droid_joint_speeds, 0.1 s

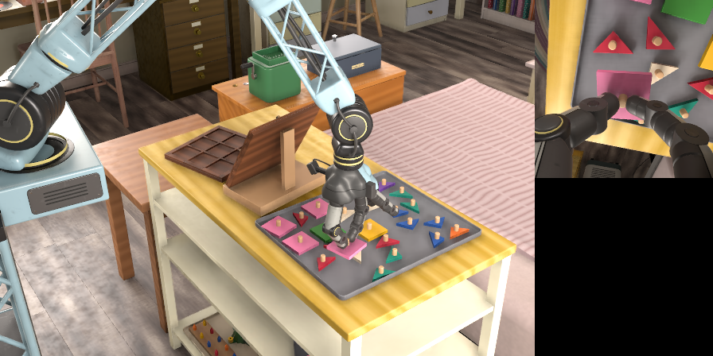R joints 30 43 4 108 -7 29 -42, 621 -287 97, 0 -1 -100, 94 35 0, 6, tips 0 -17 176, 30 126 156, 0 12 178, -30 125 156. Torso joints 575. Base. Camera -34 -1352 983, 35 79 -51, 90 -43 -4

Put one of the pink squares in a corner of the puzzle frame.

[-0.34, 0.02, -0.01, -0.23, 0.04, 0.21, 0.29, 1.00, 0.000, 0.000, 0.000, 0.000, 0.000, 0.000, 0.000, 0.000, 0.000, 0.000, 0.000, 0.000, 0.000, 0.000, 0.000, 0.00]
